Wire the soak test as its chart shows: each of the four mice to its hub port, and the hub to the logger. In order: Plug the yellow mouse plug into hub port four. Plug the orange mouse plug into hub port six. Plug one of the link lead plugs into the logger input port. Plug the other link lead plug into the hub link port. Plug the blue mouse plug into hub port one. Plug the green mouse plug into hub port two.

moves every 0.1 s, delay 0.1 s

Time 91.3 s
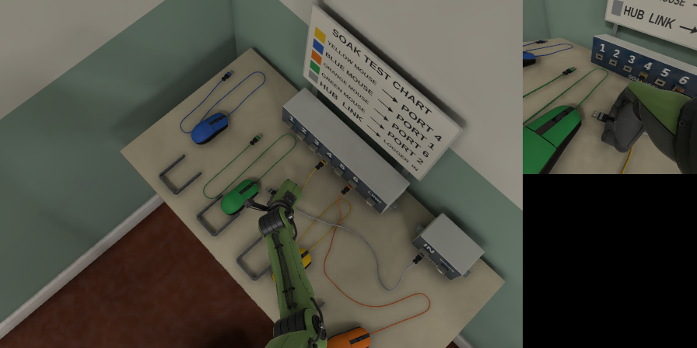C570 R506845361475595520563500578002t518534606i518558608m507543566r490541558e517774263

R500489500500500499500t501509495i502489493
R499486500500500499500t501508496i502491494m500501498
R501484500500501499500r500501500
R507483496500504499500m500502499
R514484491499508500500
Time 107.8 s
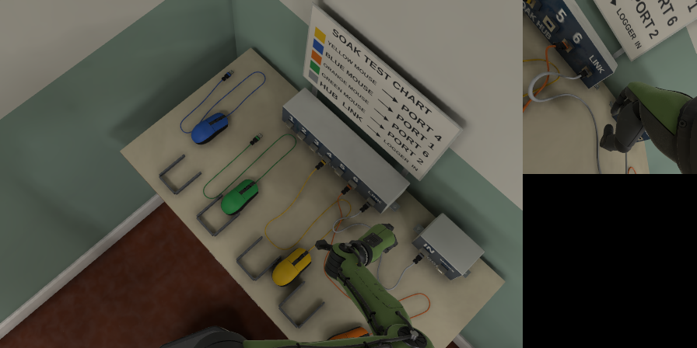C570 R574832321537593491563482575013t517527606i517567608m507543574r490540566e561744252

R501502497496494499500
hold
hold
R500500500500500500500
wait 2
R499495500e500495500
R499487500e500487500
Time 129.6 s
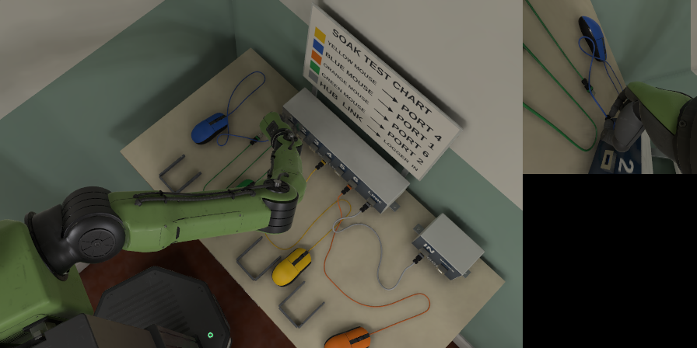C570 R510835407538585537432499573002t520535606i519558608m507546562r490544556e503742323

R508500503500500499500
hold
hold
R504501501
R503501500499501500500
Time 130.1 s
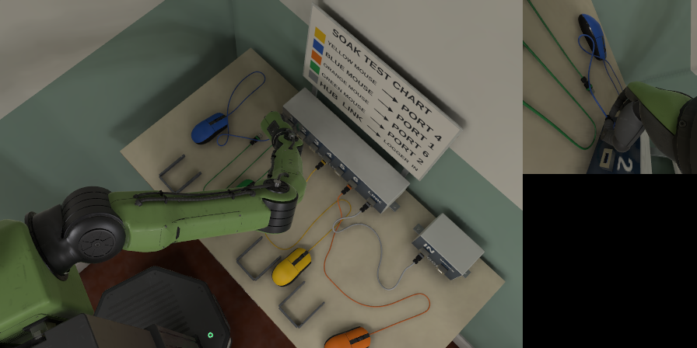C570 R511834407538584537432499573002t520535606i518558608m507546562r490544556e502742323

R501501499499500501500
R499501499499500501500
R499500498
R499500499
R500500500
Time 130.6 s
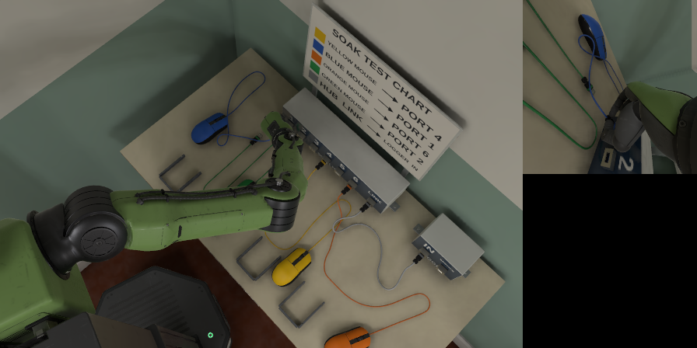C570 R511835407538585536432499573002t519535607i518558609m507546562r490544556e503741323

R501500501t501517489i504484489
Rt500506497i501494497
Rt500499500i500501500
Rt500498500i500502500
Rt500496500i499504500
Rt500495500i499505500
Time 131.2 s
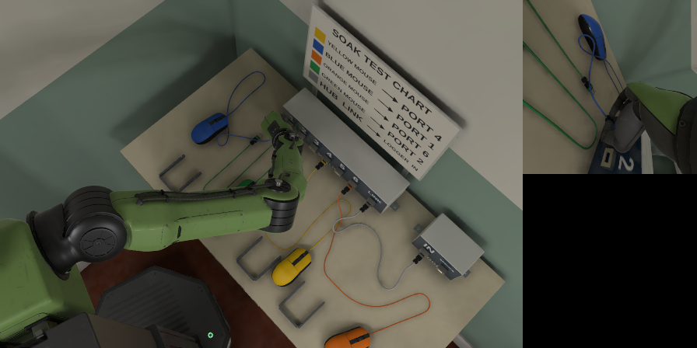C570 R511835407538585536432499573004t519533606i518559608m507546562r490544556e503742323

Rt499493500i499509500m500499505r500498504
R500500500500500500500t499496500i500506499m500499506r500497506
Ri500503499m500500506r500497507
Rt499500500m500500506r500499506
Rm500499505
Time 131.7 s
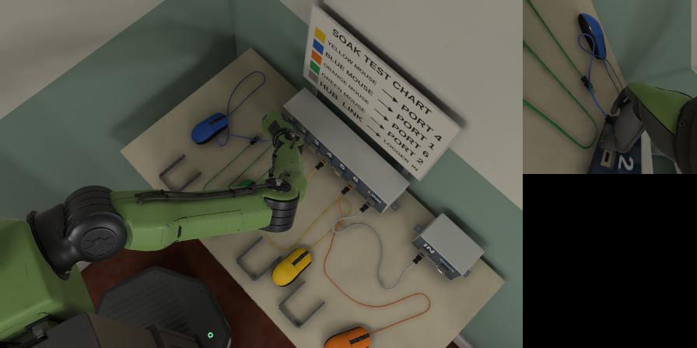C570 R512835407538585537432499573014t518527606i518567607m507545569r490540562e503742323

Rm500499504
Rr500500501
hold
Rm500500501r500500501
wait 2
R499497499499500500500
R499495499498500501500
R499493499498499501500
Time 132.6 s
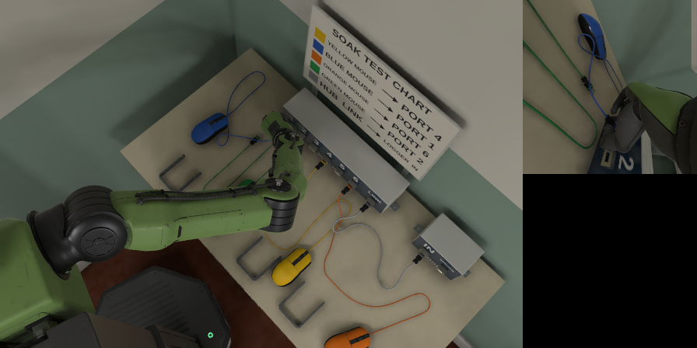C570 R511835407538585536432499573014t517527606i518567607m507544574r490540566e503741323

R499493499498499502500
R499494498497500502500
R498493498497500502500
R497493498496499502500
R497492498496499503500
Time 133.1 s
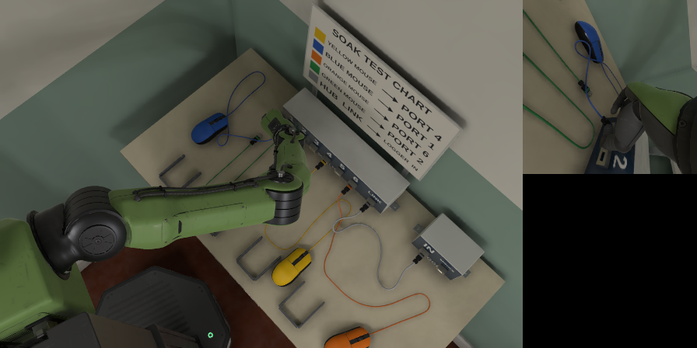C570 R511831406535588532432500573014t517527606i518567607m507544574r490540566e505735325

R496492496495499504500
R492493495494499504500
R482497492494498502500
R471502490495497500500
R463510488500497496500
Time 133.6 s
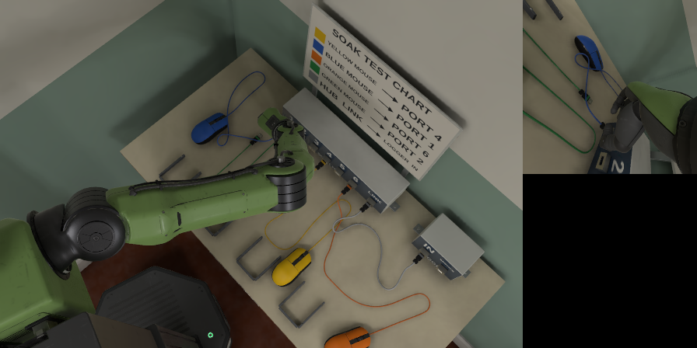C570 R506828404530592525430503571014t517527606i518567607m507544574r490540566e506727329

R461517488505497493500
R465520488506498492500
R472518490505499493500
R480513493503499495500
R486509496502499497500
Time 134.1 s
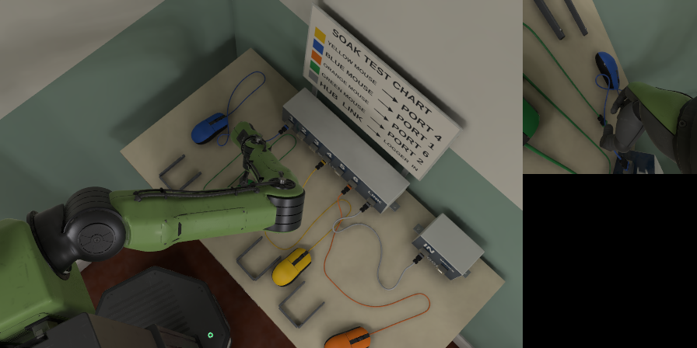C570 R489836398538587531428507569014t517527606i518567607m507544574r490540566e505738320

hold
R498502499
hold
hold
R500497500
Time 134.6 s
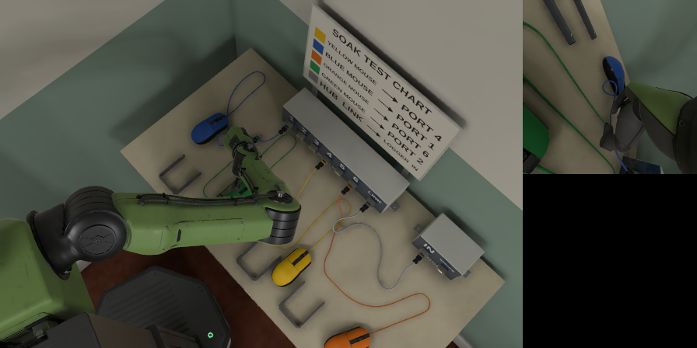C570 R486838397540585533427507568014t517527606i518567607m507544574r490540566e503743317

R500491500e500491500
R500484500e500485499
R500482499e499483499
R500486499e500487499
hold
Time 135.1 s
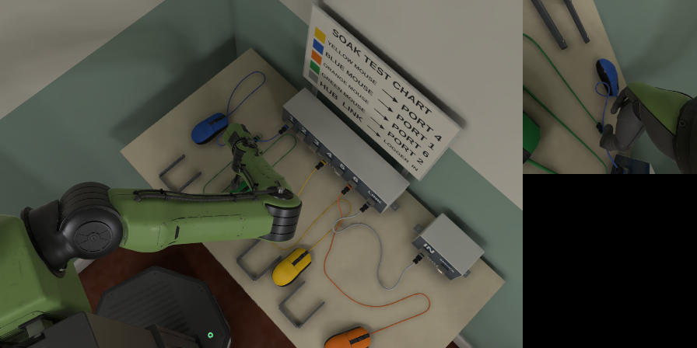C570 R486832397540585533427507568014t517527606i518567607m507544574r490540566e503738317

hold
hold
hold
hold
hold
hold
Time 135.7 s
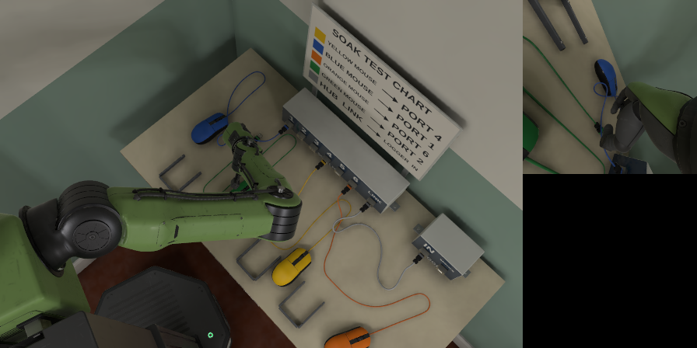C570 R486832397540585533427507568014t517527606i518567607m507544574r490540566e503736317

hold
R498506498501500501500
R497512496
R495519493502500502500
R494523494503500503500
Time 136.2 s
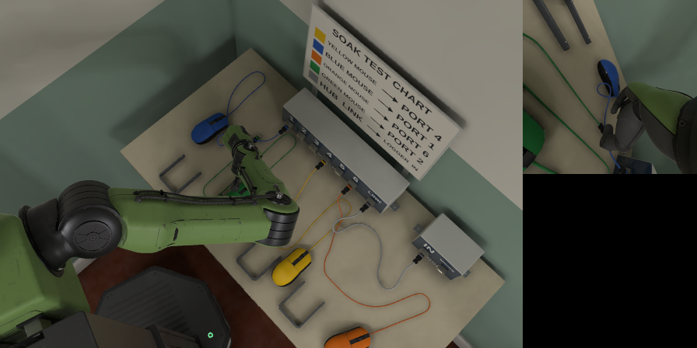C570 R485835396539585534427506568014t517527606i518567607m507544574r490540566e502739315

R496522497503500502500
R499517501503500500500
R504511506503500499500
R507506509502501499500
R508501510502501499500
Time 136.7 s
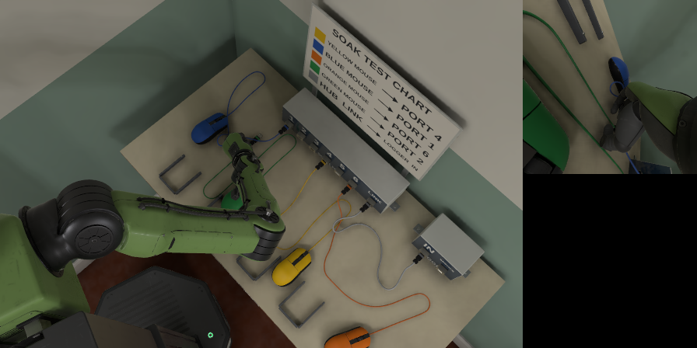C570 R485844396538584539427501569014t517527606i518567607m507544574r490540566e495750311

R508500509502500499500
R508500508502500499500
R507500507502500499500
R506501507
R505501506501501499500
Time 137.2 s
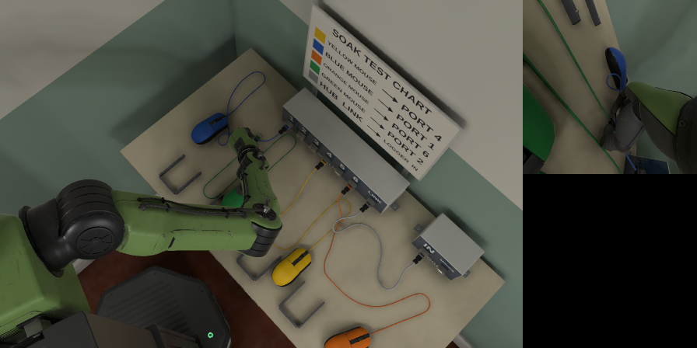C570 R489844400539582541428500569014t517527606i518567607m507544574r490540566e493752313

R503501504
hold
Ri500500501
Rt500504501i500497501
Ri500496501
Rt500504500i500495500
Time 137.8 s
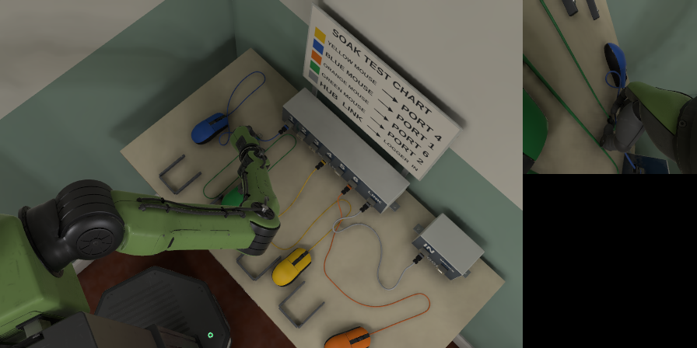C570 R490844402540582542428500570013t517528606i518566607m507544574r490540566e492753314

Rt501503500i501495500
Ri501495500
Ri500495500
Rt500502500i500495500
Rt500503500i501495500
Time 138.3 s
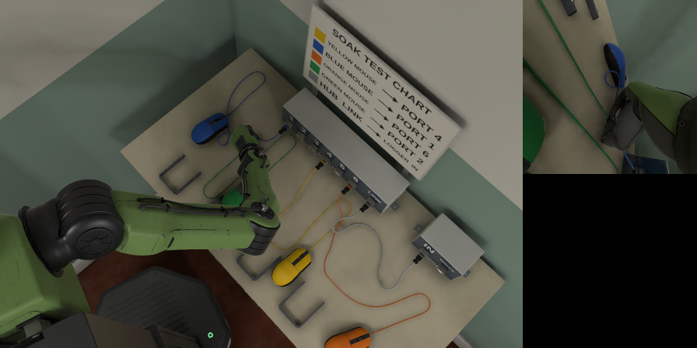C570 R490844402540581542428500570005t518532607i518561608m507544574r490540566e492753314

Rt500503500i500497500
Rt501506496i502492496m500500499r500500499
Rt502514491i503485490m500500497r500500497
Rt503520486i505480485
Ri504480486m500500497r500500497
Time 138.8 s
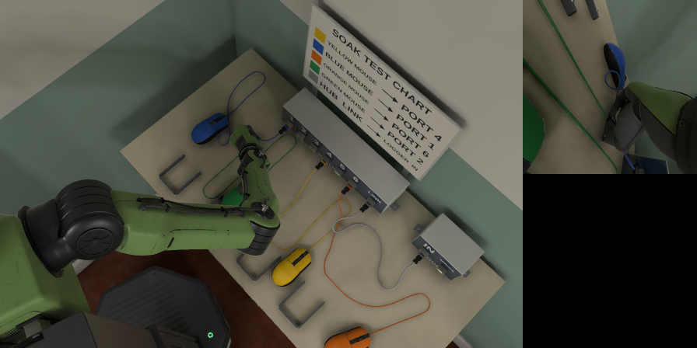C570 R490844402540581542428500570002t518534606i519558608m507544573r490540565e492753314

Rt502522487i504479486m500500497r500500497
Rm500500497
Rt503521486m500500497r500500497
Rm500500497r500501497
hold
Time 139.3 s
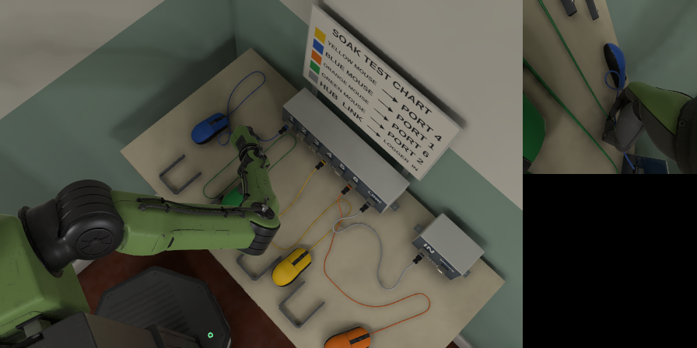C570 R490844402540581542428500570002t518535606i518558608m507544568r490541560e492753314

R499500497i505479485m500500497r500501497
R497499495499499501500
R495499492498499501500
R494499491498500501500t502518488i504482488m500501498r500501499
R493498489497500501500t501514491i503486491m500501497r500501498
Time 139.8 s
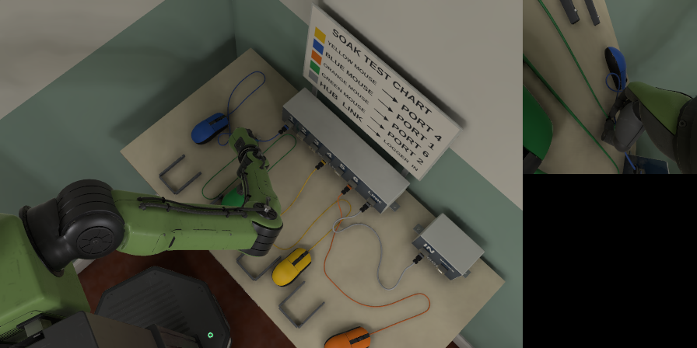C570 R489843400539583540428501569002t518534607i518558608m507544564r490542556e494752313

R493497488497499502500t500510494i502490494
R494496485496499502500m500501499r500501499
R495495483496499502500
R498491484495500503500
R502487485494500503500
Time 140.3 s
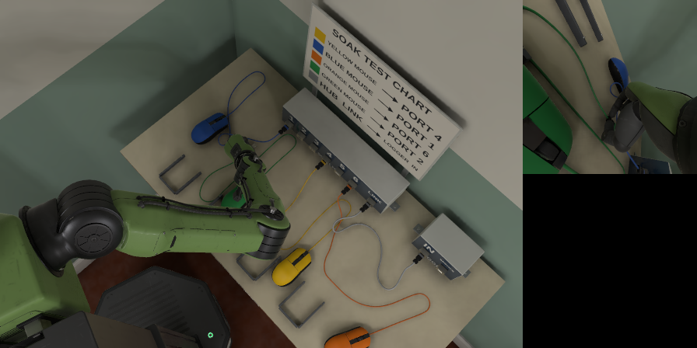C570 R486842392536586536427502568003t518534607i518558608m507546562r490543555e497747311

R507484488493500502500
R511485491493500501500
R519492496495501499500
R526500499498502498500
R525505500500502497500
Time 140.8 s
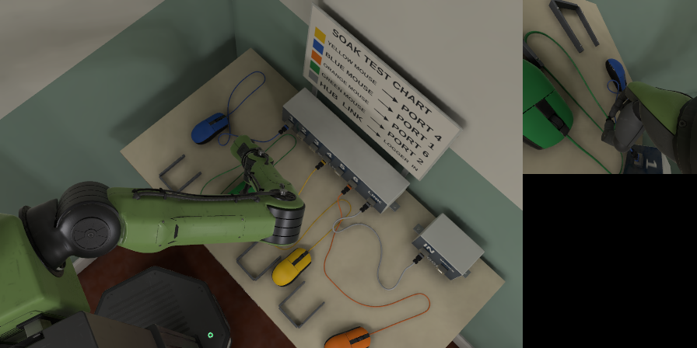C570 R492836388535590527428508569003t518534607i518558608m507546562r490543555e505734314

R518505501
R509503500501501499500
hold
hold
R500500500500500499500
hold
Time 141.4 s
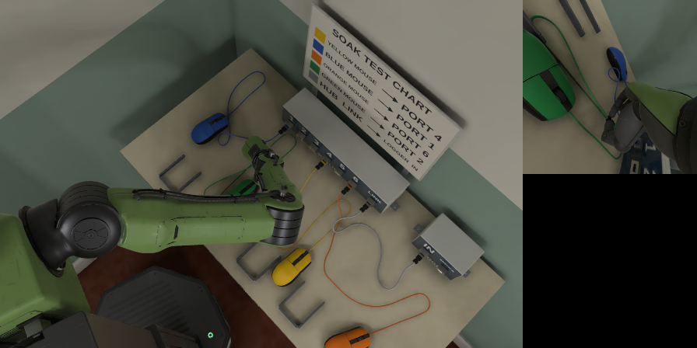C570 R498838388538589527429509570003t518534607i518558608m507546562r490543555e504735314

hold
R505499502
R512498504501499500500
R520496507
R524495508501499500500
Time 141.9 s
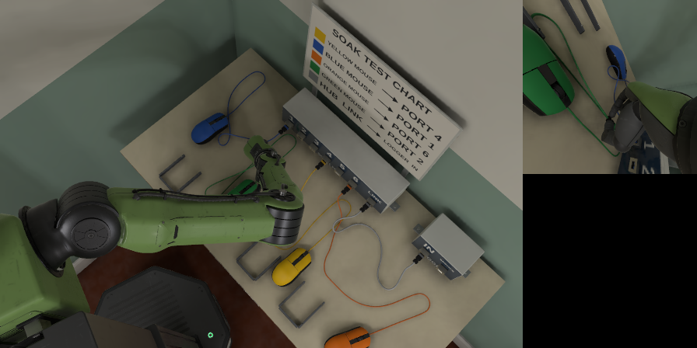C570 R501837388538588527429509570003t518534607i518558608m507546562r490543555e504735315

R525494508502499500500
R523494506502499499500
R519495506502499498500
R516496506502499498500
R512498506503500498500
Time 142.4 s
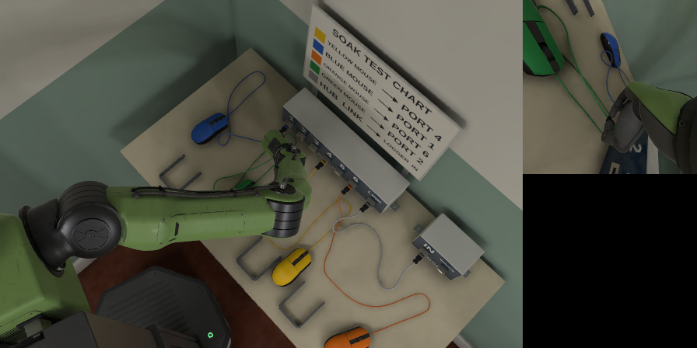C570 R512834392538587530428508569003t518534607i518558608m507546562r490543555e505733318

R508500506503500498500
R503501503502500498500
hold
hold
hold
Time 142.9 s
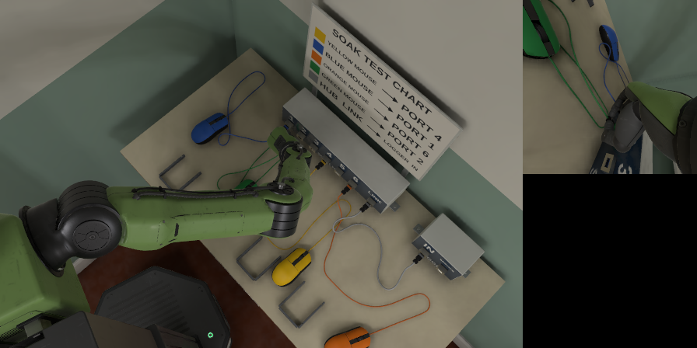C570 R516834394541585533428508569003t518534607i518558608m507546562r490543555e504735318

R500500500500500500500
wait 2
R500500501500501499500
R501501502500501498500
R502501502501501498500
R502501502
R502500502
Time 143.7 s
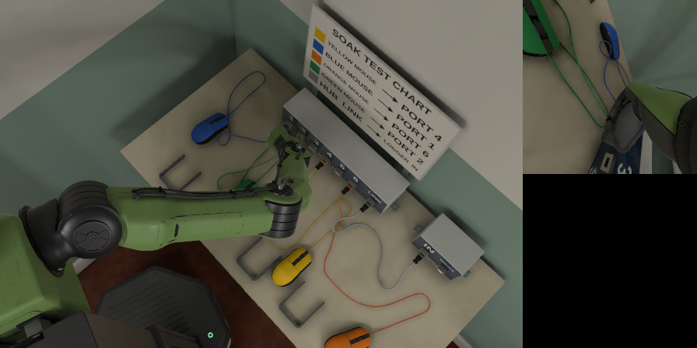C570 R517834395543584533429509569003t518534607i518558608m507546562r490543555e503736318

R502500502501500499500t499511494r500500501
R502500502
R502500501
hold
R500500501
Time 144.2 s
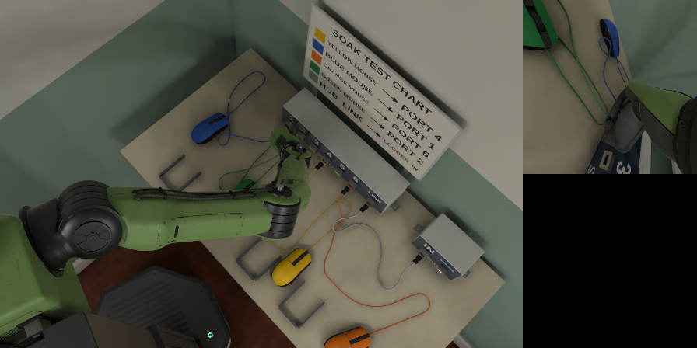C570 R518835396544583534429509570003t517534607i518558608m507546562r490543556e503737318

hold
hold
hold
R501499501500500499500
R502499502
R503499502501499499500t500512493i502489494
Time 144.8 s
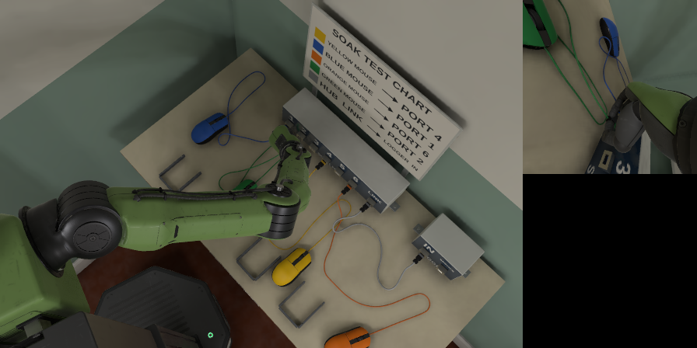C570 R518835396544583534429509570003t518534607i518558608m507546562r490543556e503737318

R504500502t500514491i503487492
R505500503501500499500t500516490i503485491
R505500503t501518489i504483490
R507500503501500499500t501520488i504481488
R507500504501500499500t501521486i504479486
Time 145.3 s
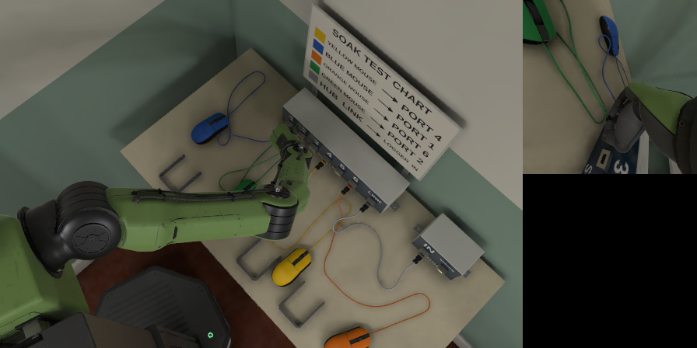C570 R519834397545582536429508570003t518534606i518558608m507546562r490543556e502738319

R508500504
R508500505501500498500
R507500503
Rt502521487
hold
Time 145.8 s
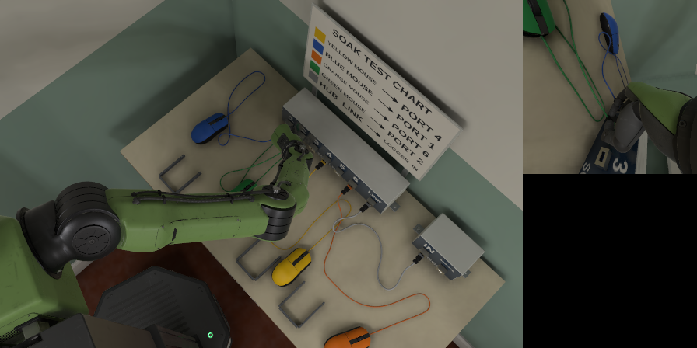C570 R520834398546580538429508569002t518535606i519558608m507546562r490543556e501739319

hold
R503500502499501500500
R501501500
R499501499499500501500
R498501498499500501500
hold
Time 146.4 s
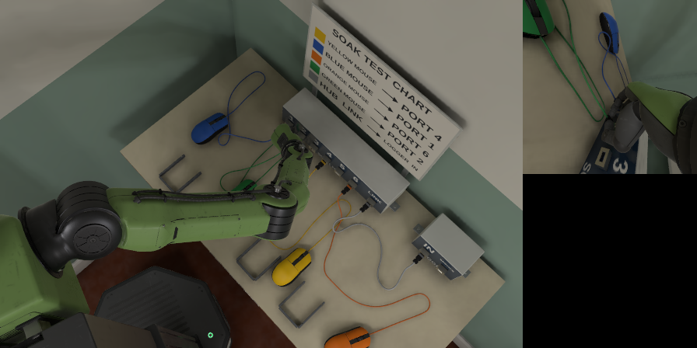C570 R520834398546581537429508570003t518534606i519558608m507546562r490543556e502739319

hold
R499500499
R500500500t502517490i503484489
Rt501506497i501494497
Rt500499500i500501500
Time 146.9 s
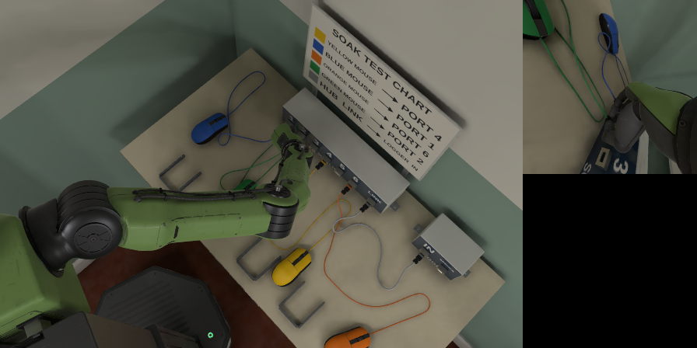C570 R520834398545581536429508570002t518534607i519558609m507546562r490544556e502738319

Rt500498500i500502500
Rt500496501i500504500
Rt500495500i500505500
Rt500492500i499508499m500499505r500498504
Rt500497499i499506499m500499506r500497506
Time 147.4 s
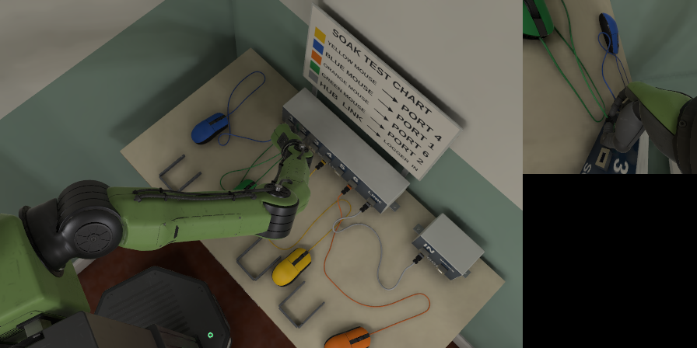C570 R520835398545581536429508570010t518529607i519562608m507546562r490543556e502738319

Rm500498508r500498507
Rt499501500i499501500m499499507r500499506
hold
Rm500500503r500500503
Rm500500502
